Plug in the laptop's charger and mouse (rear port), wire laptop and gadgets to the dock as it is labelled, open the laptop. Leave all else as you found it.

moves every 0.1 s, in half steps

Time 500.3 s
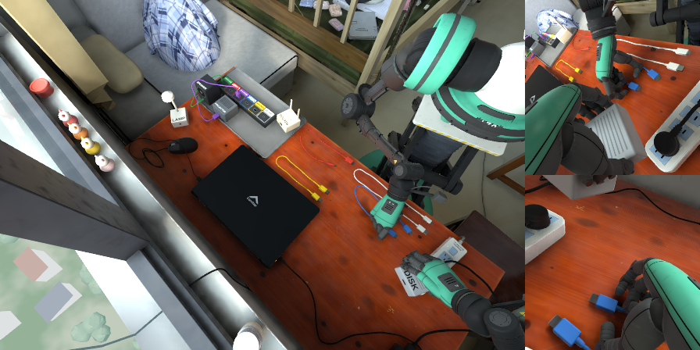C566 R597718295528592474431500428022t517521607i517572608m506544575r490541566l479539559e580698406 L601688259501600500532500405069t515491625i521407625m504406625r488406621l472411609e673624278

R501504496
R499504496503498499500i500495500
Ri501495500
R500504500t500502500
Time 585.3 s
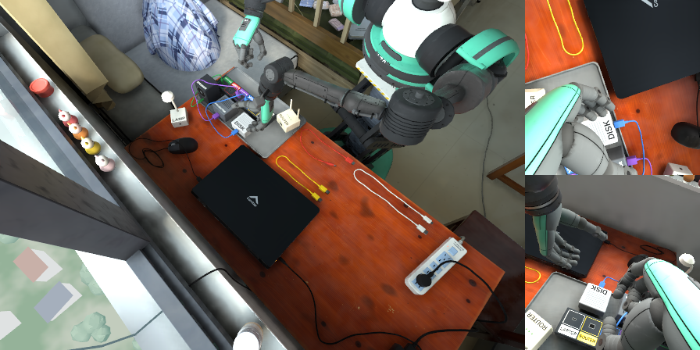C566 R488661420526593473429500430014t517527606i517568608m506543574r490540566l478539559e530611526 L478675377421557523452420535078t515500625i521407625m504407625r487406621l473405607e572614333

hold
L500496494492514500500
L499494489484528499500
L498492487479532500500
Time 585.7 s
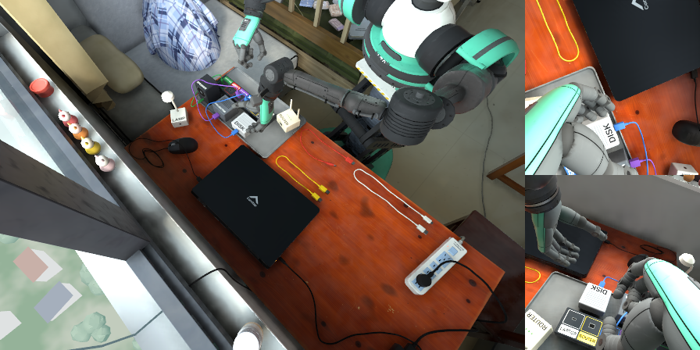C566 R488661420527593474429500430014t517527606i517568608m506543574r490540566l478539559e530611526 L478675376424559527455422544078t515500625i521407625m504407625r487406621l473405607e572613332

L498492487479532500500
L497492489479532500500
L497492489478532497500
L497492489478532497500
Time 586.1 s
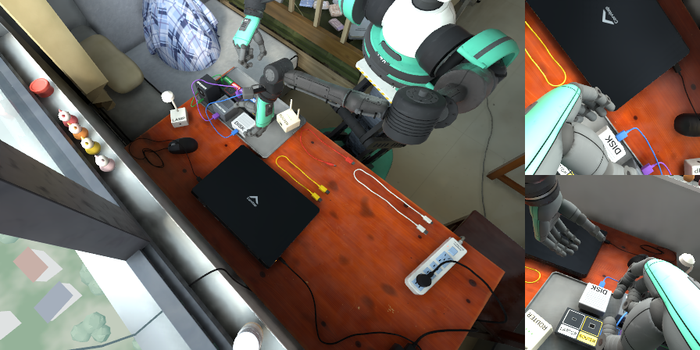C566 R488661420526593474429500430014t517527606i517568608m506543574r490540566l478539559e530611526 L478674374431563534466429562078t515500625i521407625m504407625r487406621l473405607e573612332

L497492489478532497500
L497494489478532497500
L497492491478532497500
L497492491478532495500
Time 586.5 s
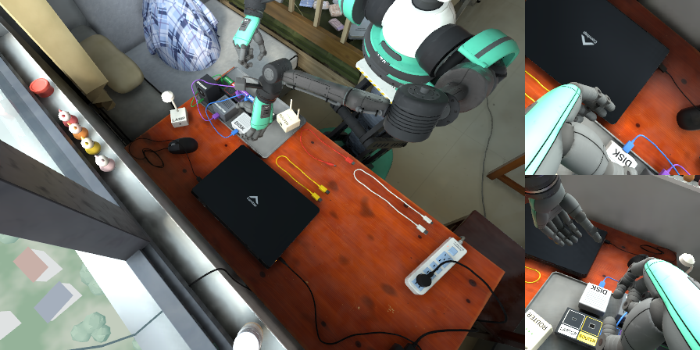C566 R488661420526593474429500430014t517527606i517568608m506543574r490540566l478539559e530611526 L477673371443572539484443580078t515500625i521407625m504407625r487406621l473405607e573610333

L497492491476532495500
L497492489476530495500
L497492489476530495500
L497492491476530495500
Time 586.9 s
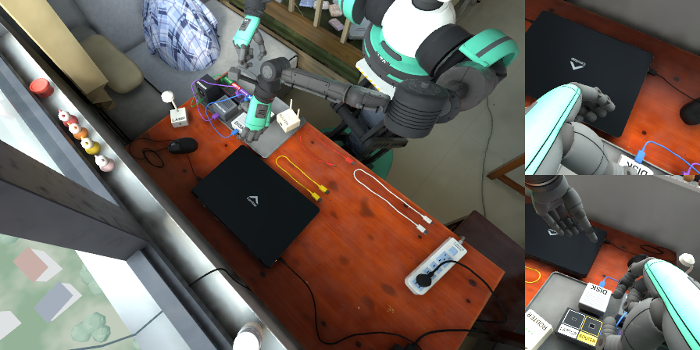C566 R488661420526593473429500430014t517527606i517568608m506543574r490540566l478539559e530611526 L477672369454580539499456590078t515500625i521407625m504407625r487406621l473405607e573609334

L499492491477530493500
L497492491477530493500
L496492492477530493500
L496494492476528490500
